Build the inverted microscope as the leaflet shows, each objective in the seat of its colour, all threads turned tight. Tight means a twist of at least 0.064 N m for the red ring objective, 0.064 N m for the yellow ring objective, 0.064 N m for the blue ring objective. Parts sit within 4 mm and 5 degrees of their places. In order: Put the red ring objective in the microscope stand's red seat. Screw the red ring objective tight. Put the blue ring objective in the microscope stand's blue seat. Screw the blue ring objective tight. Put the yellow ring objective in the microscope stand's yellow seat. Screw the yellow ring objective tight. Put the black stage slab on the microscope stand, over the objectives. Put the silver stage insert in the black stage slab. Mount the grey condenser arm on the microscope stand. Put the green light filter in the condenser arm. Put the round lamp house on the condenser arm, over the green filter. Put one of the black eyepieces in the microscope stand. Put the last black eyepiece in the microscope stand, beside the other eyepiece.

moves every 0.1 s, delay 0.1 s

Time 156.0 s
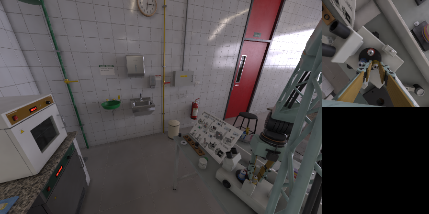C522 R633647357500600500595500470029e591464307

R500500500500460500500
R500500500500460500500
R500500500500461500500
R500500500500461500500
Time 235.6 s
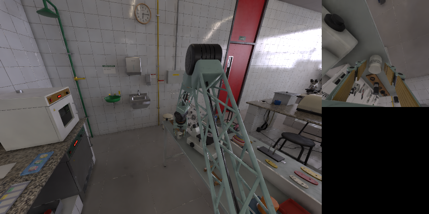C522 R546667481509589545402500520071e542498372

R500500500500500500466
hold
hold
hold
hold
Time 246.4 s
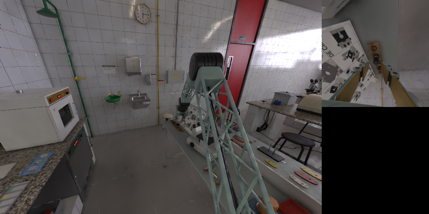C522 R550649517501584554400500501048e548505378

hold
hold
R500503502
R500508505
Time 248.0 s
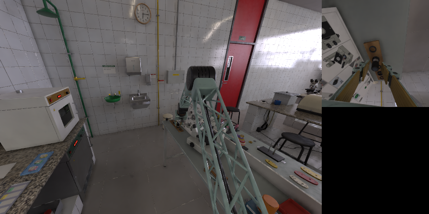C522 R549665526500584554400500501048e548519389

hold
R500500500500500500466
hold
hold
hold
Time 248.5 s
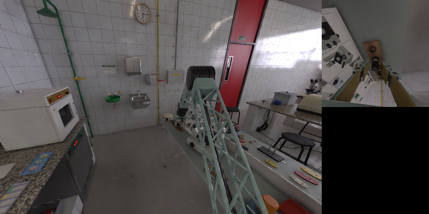C522 R549664526500584554400500501034e548519389

hold
hold
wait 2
R500495500
R500490500
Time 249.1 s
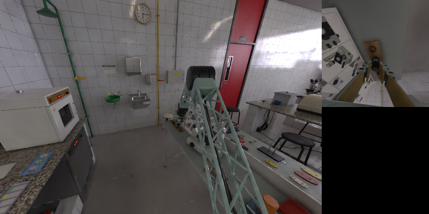C522 R549664526500584554400500501028e548518388

R501480498
R503473496499499499500
R508466489496498498500
R513465482494498497500
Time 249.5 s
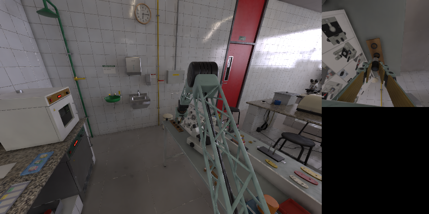C522 R551653524501585553400502499028e549511383

R519463474491497496500
R524464469490496494500
R526465466488496494500
R526465465488497493500
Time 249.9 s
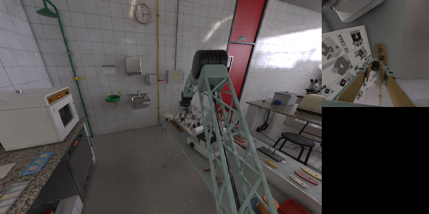C522 R560637511505591542401509493028e552500374

R526465465487497493500
R526465465487497493500
R527465464487497493500
R526465465488498493500
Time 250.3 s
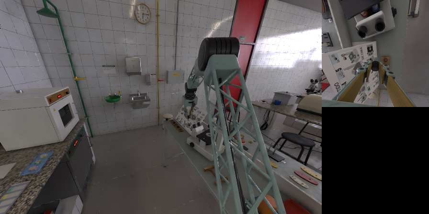C522 R572621496512595528402516485028e554492365

R525471468489498494500
R521479471489499494500
R517492478492500496500
R511500485495500497500
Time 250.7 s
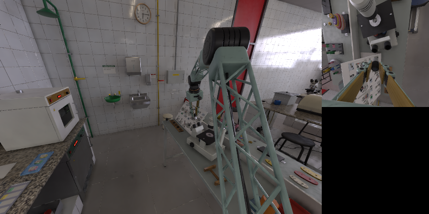C522 R581611484518597516404521481028e556488360

R508505491
R503505495
R501504498
hold
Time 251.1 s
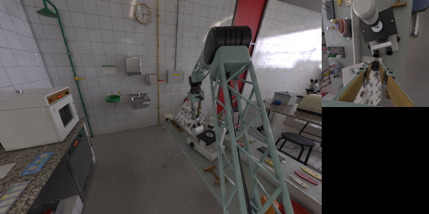C522 R583613481520597514405522480028e556487360

hold
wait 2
R501501499
R502502498
R502503497
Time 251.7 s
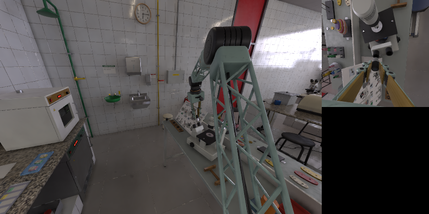C522 R583614481520597514405522480028e557487360

R502504497
R502504497
R502504498
R501504498
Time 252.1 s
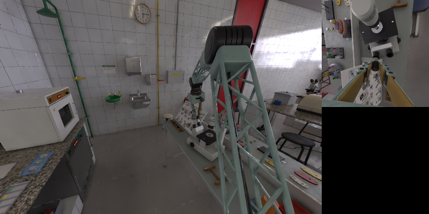C522 R584616479520597514405522480028e557487359

R501505498
R501504498
R501504498
R501504498
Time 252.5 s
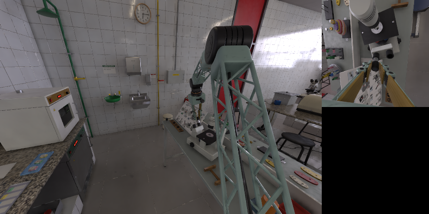C522 R585618479520597514405522480028e557487359

R502504498
R502504497
R502504497
R501505498
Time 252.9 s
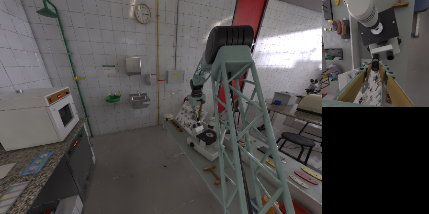C522 R585620477519597514404522480028e558487359

R501505498499500500500
R501505497
R502504497
R502503498
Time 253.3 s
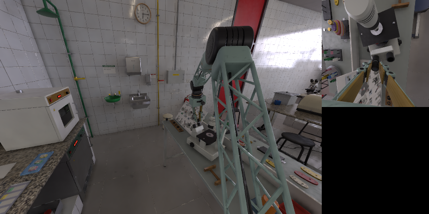C522 R586622476520597514405522480028e558487360

R501503498
hold
hold
hold
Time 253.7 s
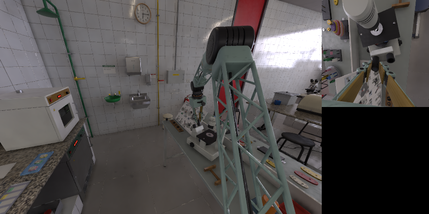C522 R586623476519597514404522480028e558487359

R501501499500500500512
hold
hold
R500501500
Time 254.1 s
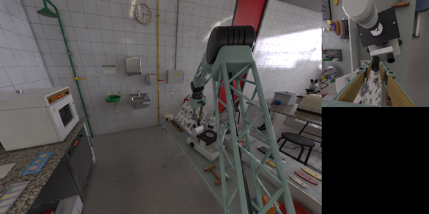C522 R587623476519597514404522480039e559487359

hold
hold
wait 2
R499496500
R498492501
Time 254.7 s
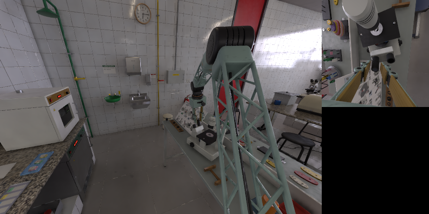C522 R586623476519597514404522480040e558487359

R495485504
R491480508501500500507
R484482514502500501500
R478490521503500502500
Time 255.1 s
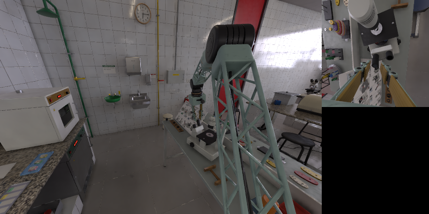C522 R583616479519597515404522480040e556486358

R473504529505500503500
R469513534507499503500
R467518537509499504500
R466520538510500505500
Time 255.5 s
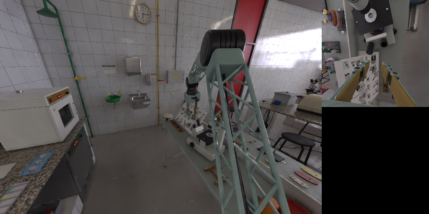C522 R571618491515596522404519481047e552492365

R467520538510500505500
R466520538509500505500
R466520538510500505500
R466520538510500505500
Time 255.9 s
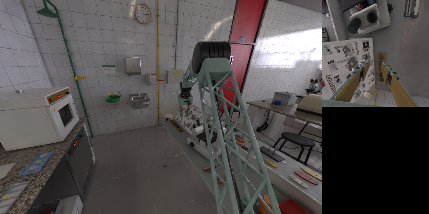C522 R556627508509594532402515484047e547500373

R465520537510500505500
R466521538510500506500
R466520537510501506500
R466519538511501506500
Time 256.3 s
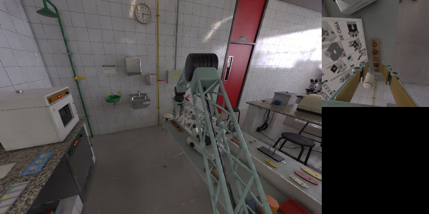C522 R540635524503590543401510487047e541510382

R466520538511500506500
R467520538511500506500
R470520535510501505500
R474519532509501505500
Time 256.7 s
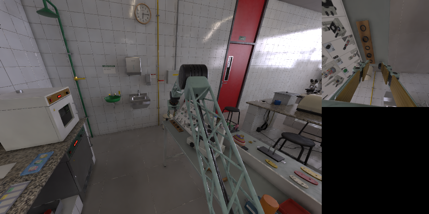C522 R526644540497584554401504489047e536521390

R481518525507500504500
R488516519505500502500
R494510512
R498506506502500501500
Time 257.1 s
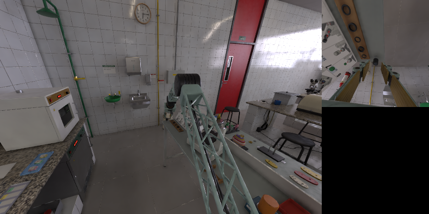C522 R518651550495580560400501490047e533530395

R501503502
hold
hold
hold
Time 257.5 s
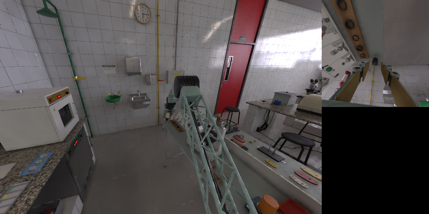C522 R518652551494579561400500490047e533530396

R500504502
R500508506
R499515512
R499520515
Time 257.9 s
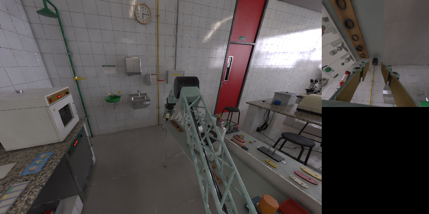C522 R518654553494579560400500490047e533535398

R499524518
R499523518
R499519514
R499513510
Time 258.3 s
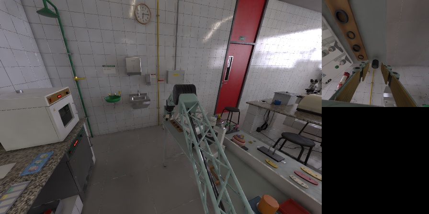C522 R517663560494580560400500490047e533545403

R499506506
R500504503
R500501501
hold
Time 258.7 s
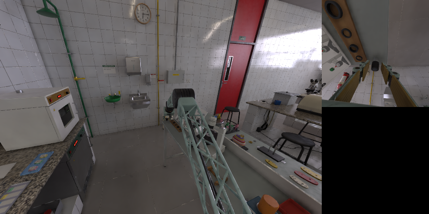C522 R517667563494579560400500490047e532550405

hold
R500500500
hold
R500500500500500500467
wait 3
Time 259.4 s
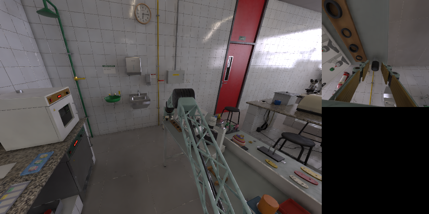C522 R517667563494579561400500490042e532550405

hold
hold
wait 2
R500497499
R501492497
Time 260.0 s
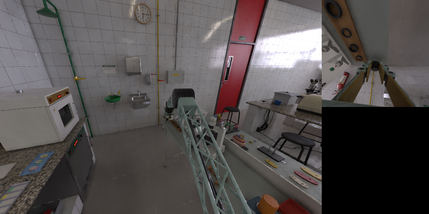C522 R517667563494579561400500490028e532549405

R503484492
R507479485498499499500
R512475477496499498500
R516474470494499497500
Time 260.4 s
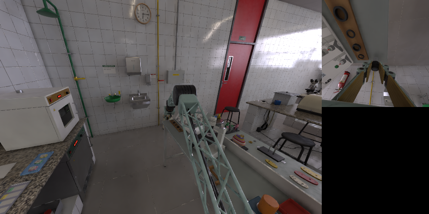C522 R519660558495579561401501490028e534538400

R519475464492498496500
R522476461491498496500
R523476460491499496500
R523476459491499496500
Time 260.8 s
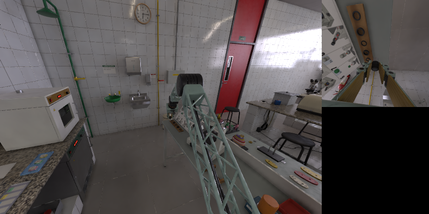C522 R528649542497584554401505487028e538521391

R523477459490498496500
R523477459491498496500
R523477459491499495500
R523476460491499495500
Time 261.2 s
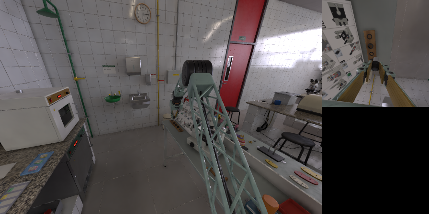C522 R539639524501589545402509483028e542507380

R524476460491499496500
R524476459492499496500
R523476459492499496500
R523477460492499496500
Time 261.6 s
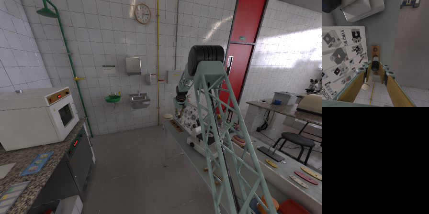C522 R549628507505593537403514480028e546495368

R524477460492499496500
R524476459492500496500
R523476459492500496500
R522478461493500496500
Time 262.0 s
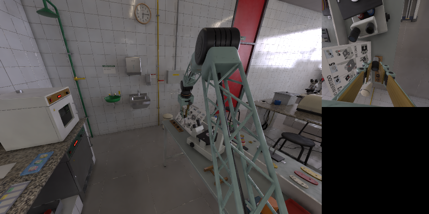C522 R560618489510595530404517478028e549484356

R521483464493500497500
R518490469494500497500
R514499478
R509504485497500499500
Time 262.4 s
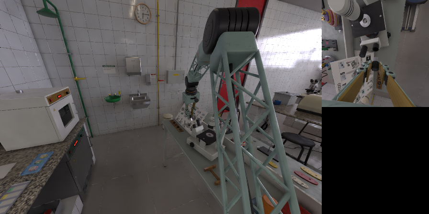C522 R568611474513596524405519476028e552478348

R506506492
R503505496
R501503499499500499500
hold
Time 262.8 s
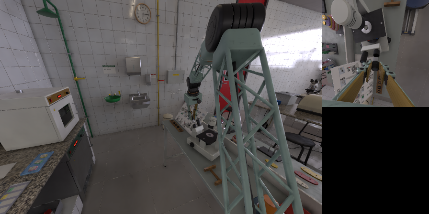C522 R571614471514597522405519475028e552478348

hold
hold
hold
R501501499
R501503498
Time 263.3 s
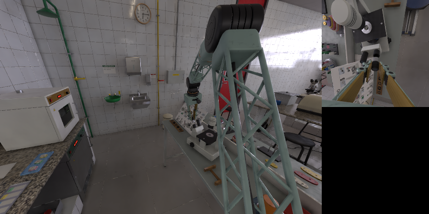C522 R571614471515597521405520475028e552478348

R501504497500501501500
R501505497
R502505498
R502504498
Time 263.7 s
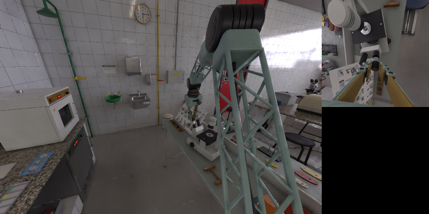C522 R571616470514597521405519476028e553478348

R501503498
R501503498
R501504498
R501505498
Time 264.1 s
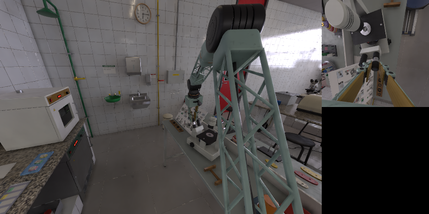C522 R572618469514597521405519476028e553478348

R501505498
R502504497
R501504497
R501504498
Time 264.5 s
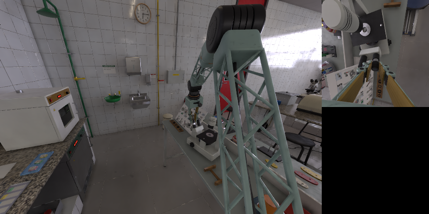C522 R572620468514597521405519476028e553478348

R501505498
R502505497
R502505497
R501504498
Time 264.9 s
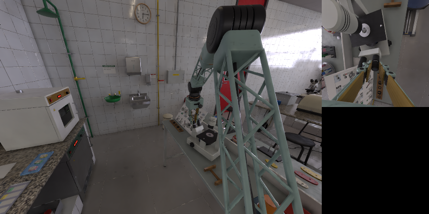C522 R573622467514597521405519476028e554479348

R501503498
R501502499
hold
hold
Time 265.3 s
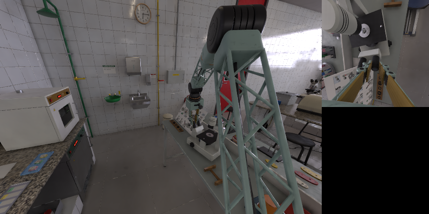C522 R573623467514597521405519476028e554479348

R500500500
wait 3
R500500500500500500512
hold
hold
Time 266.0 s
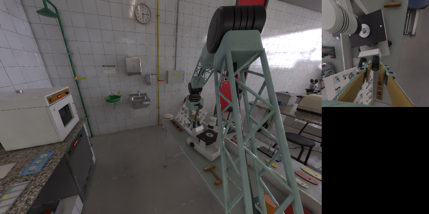C522 R573623467514597521405519476031e554479349

hold
hold
hold
R500497500
R499493500
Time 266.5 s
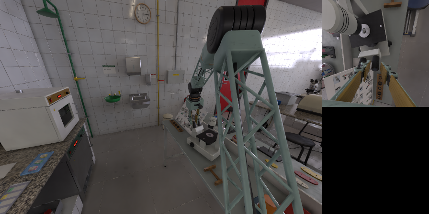C522 R573623467514597521405519476040e554479348

R496485500
R494477499500500500540
R491469495501499499540
R489465489501499500540
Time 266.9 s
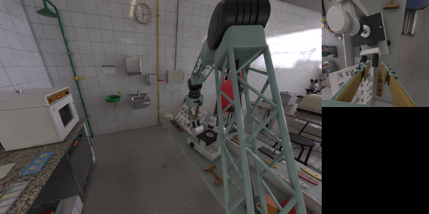C522 R571613466514596522405520475040e552475343

R487462481501499500540
R487463475502499500540
R485463471502498500540
R485464470502498500532
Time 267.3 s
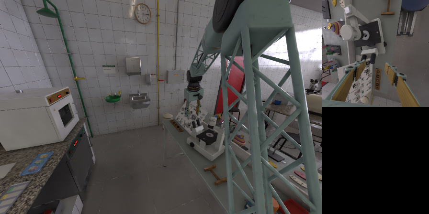C522 R565596456514595526406521474080e549466326

R486469473502498500500
R489474478501499500500
R493482485500499501500
R496489491
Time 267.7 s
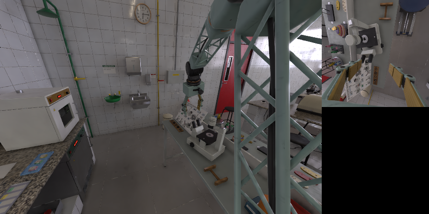C522 R560584446514594530406522473109e548459311

R498496496
R499500499
R500501501500500500500
hold
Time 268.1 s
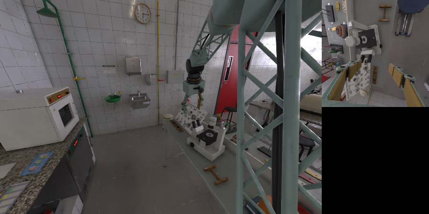C522 R560583444513594530406522473109e547459309

R500500500
hold
hold
hold
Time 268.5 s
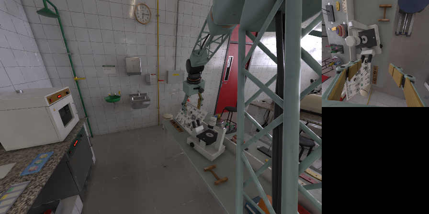C522 R560583444513594530406522473109e548459309

hold
hold
hold
hold
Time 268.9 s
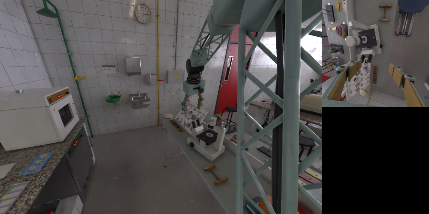C522 R560583444513594530406522473109e548459309

done
